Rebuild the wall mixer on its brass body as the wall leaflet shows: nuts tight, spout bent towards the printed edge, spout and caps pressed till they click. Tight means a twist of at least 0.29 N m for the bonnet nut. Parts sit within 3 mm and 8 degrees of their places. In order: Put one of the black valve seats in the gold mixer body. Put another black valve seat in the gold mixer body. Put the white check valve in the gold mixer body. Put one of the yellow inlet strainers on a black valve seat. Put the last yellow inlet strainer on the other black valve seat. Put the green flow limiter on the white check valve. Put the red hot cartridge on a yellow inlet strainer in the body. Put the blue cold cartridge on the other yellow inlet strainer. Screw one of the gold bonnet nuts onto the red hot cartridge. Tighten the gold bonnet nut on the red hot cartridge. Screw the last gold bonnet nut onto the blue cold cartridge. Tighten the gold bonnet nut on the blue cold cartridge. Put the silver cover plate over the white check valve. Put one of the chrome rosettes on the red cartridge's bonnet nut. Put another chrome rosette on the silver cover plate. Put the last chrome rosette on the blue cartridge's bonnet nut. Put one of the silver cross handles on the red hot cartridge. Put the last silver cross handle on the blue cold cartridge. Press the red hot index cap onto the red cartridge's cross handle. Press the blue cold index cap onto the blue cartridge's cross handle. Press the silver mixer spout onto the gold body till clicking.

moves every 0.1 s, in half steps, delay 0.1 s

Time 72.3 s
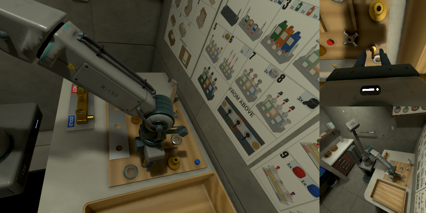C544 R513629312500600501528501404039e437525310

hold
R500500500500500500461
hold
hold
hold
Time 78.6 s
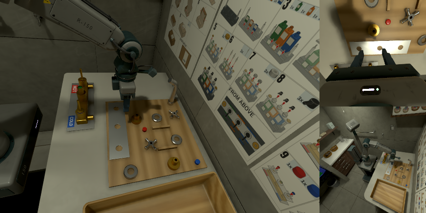C544 R492617360499600500528500404060e422517324

R558538508
R532536503
R512526502
hold
R500502500
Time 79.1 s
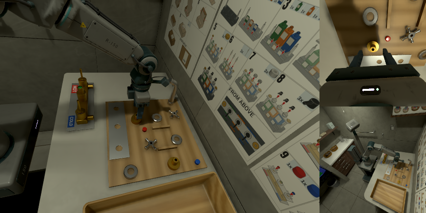C544 R500624361500600500528501404060e432523326

hold
hold
R500514500
R500532498
R500546498
R500548498
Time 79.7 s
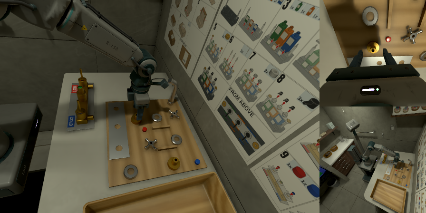C544 R500629361500600500528500404060e434524326

R500540500
R500532500
R500522500
R500514500
hold
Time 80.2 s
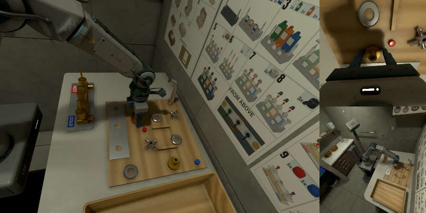C544 R500637361500600501528501404060e437527327

hold
R498500500500500502479
hold
hold
hold
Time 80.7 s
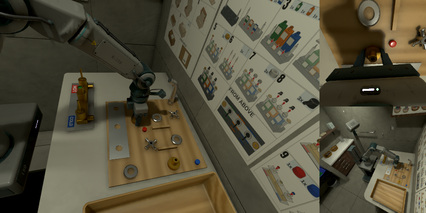C544 R500638361499600500528501404045e437527327

hold
R500500500500500500493
R500500500500500500504
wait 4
R498482500500498500500
R494464504500490500500
R479460513500466500500
R463468523500438500500
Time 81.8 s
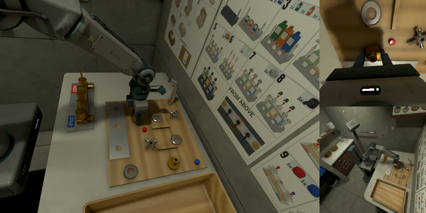C544 R498632362499600501539501408045e434524326

R451472530500416500500
R445470534500406500500
R441472536500402502500
R439472536498400502500
R441472536498400502500
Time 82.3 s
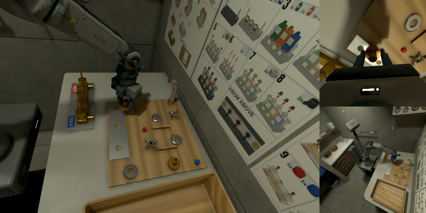C544 R484625370499600500595501467045e426519323

R438470538500400502500
R440470538500400502500e476488487
R441472536500398500500
R441472536500400500500
R438472538498400502500
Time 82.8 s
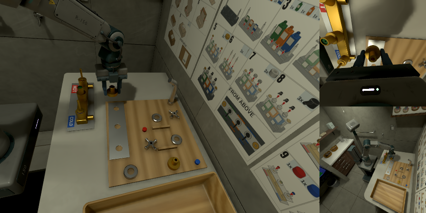C544 R468618380500600499583500556045e419516321

R440470538498400502500
R441472536500400502500
R441472536500400502500
R440470538500398500500e488494494
R440472538500398500500e494496494
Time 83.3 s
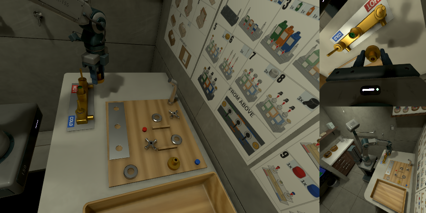C544 R452610390501600499506501600045e414513320

R441472536500400502500e498498494
R441472536498402502500e504502496
R443472536498404500500
R449476532500414500500
R457484526500430502500
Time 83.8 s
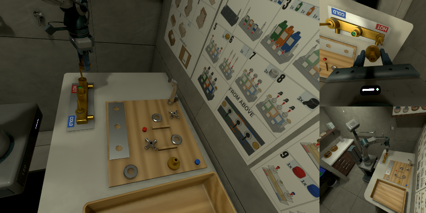C544 R436603399502600499427502568045e415514319

R473502517500454502500
R486518509500474502500
R494516504
R498506502500496500500
hold
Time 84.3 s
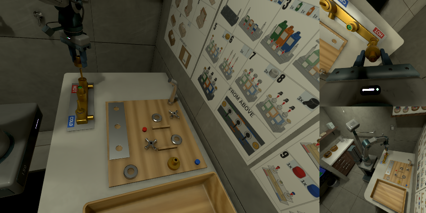C544 R432605401501600500413501549045e419515320

hold
R498518498502500502500
R496534498502500504500
R498538498
R500528500
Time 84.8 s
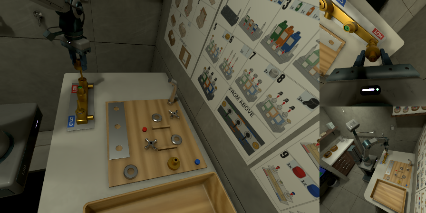C544 R432610401499600500413499549045e422517321

R498520500
R500514500
hold
hold
hold
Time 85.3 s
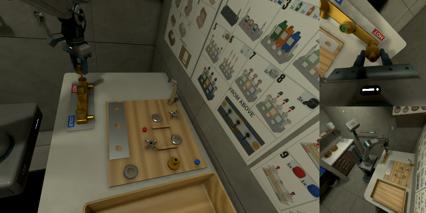C544 R432613401499600500413499549045e424518322

R500516500
R500532500
R500542500
R500540500
R500530498
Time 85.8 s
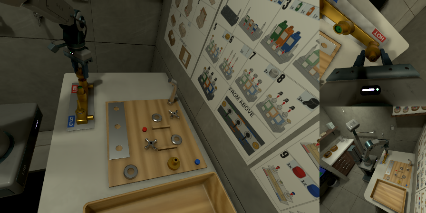C544 R432621401499600500413499549045e427520324

R500520500
R500514498
R500512500
R500508500
R500504500
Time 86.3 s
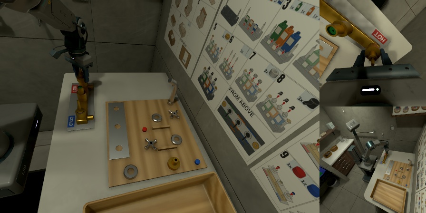C544 R432625401499600501413499549044e429521325

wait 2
R500504500500524500500
R500504500500552500500
R500504500502584500500
R500504500502606498500
R500504500502618500500
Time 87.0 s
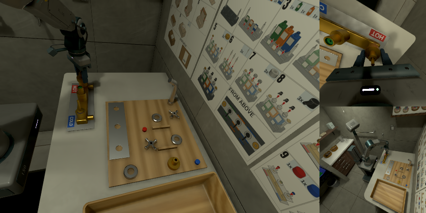C544 R432625401500600501442499581045e422518328

R500502500502620500500
R500502502502620500500
R500502502502620500500
R500502502502620500500
R500502502502620498500
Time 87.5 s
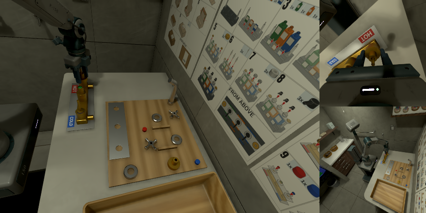C544 R432625401500600500544500590045e412514332

R500502502502620498500
R500500504504620498500
R500500504504622498500
R500500504504622498500
R502500504502620498500
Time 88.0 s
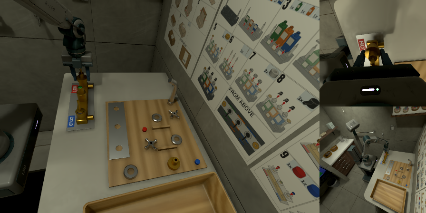C544 R432625400500600499600500502045e407513335

R502500504502620496500
R502500504502620496500
R502500502502620498500
R502500502502620498500
R502500502502620498500
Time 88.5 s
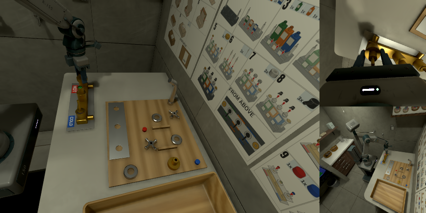C544 R432625401500600499549499413045e403513337

R502500502502620498500
R502500502502620500500
R502500502502620500500
R502498502502620500500
R500498502502620498500
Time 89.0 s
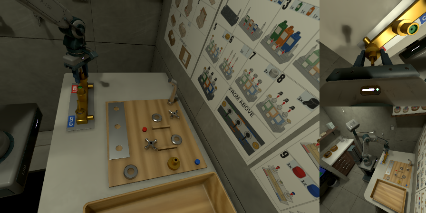C544 R432626401499600499445498416044e400513339

R500498502502620498500
R500498502502618498500
R500498500502612498500
R500498500502582498500
R500498500502550498500
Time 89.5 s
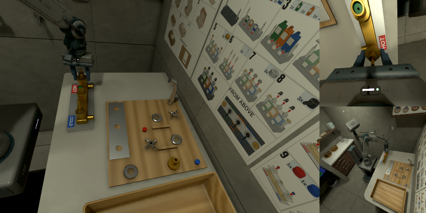C544 R432626401498600500400499510044e398513341

R500498500502532498500
R500498500500528498500
R500498500500528498500
R500498500500528500500
R500498500500528500500e484500509
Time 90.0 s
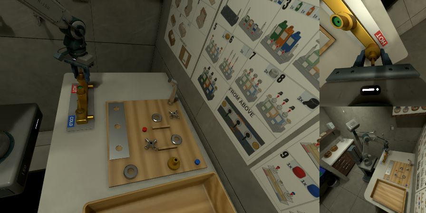C544 R432626401499600500406499534044e397513341

R498500500500528500500e465502521
R498500500500528500500e453504530
R498498502500530500500e447506534
R498498502500532500500e445508536
R498498502500530500500e444512538
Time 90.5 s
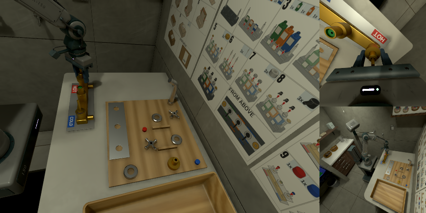C544 R432626401499600500418499558044e385514348

R498498502500520500500e461510527
hold
hold
R498496502500500500514
R500494500502496500500e490500502
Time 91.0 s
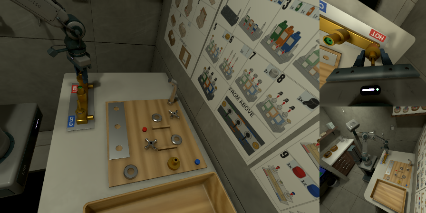C544 R432626401499600500426499567044e380515351

R500494500500476500500e490502504
R500500498500450500500
R502502500500418500500
R502500498500394500500
R500500500498384500500
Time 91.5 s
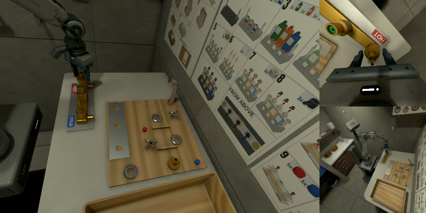C544 R432625401499600501404499528058e382514350

R500500500498382498500
R500500498500382500500
R500500498500380500500
R500500498500380500500
R500500500498382500500
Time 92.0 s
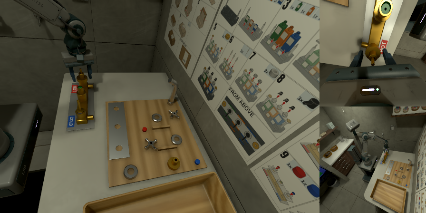C544 R432625401500600500430499429058e387513346

R500498500498382500500
R500500500500380500500
R500500500500380500500
R502500498498382500500
R502500500498382500500
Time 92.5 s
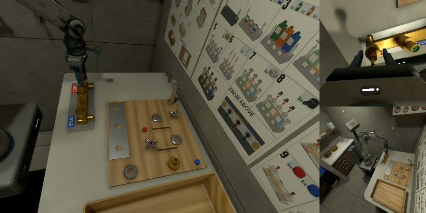C544 R432625401500600499530499405058e391513344

R500500500500382500500
R500498500500380500500
R500500500498380500500
R500500500498382500500
R500500500500382500500
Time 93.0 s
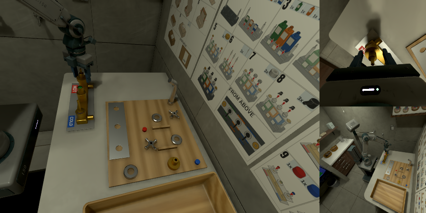C544 R432625401501600500600499493058e394513342

R500500500500382500500e504498496
R500500500498380498500
R500500500498380498500
R500500498500380500500
R500500500500382502500
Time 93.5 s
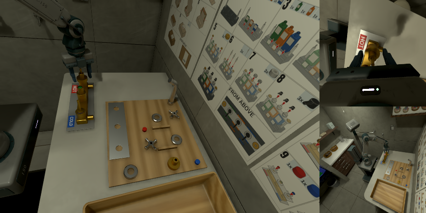C544 R432625401501600500562499579058e396512340

R500500500498382500500
R500500500498380500500
R500500500500380500500
R500500500500382500500
R500500500500388500500
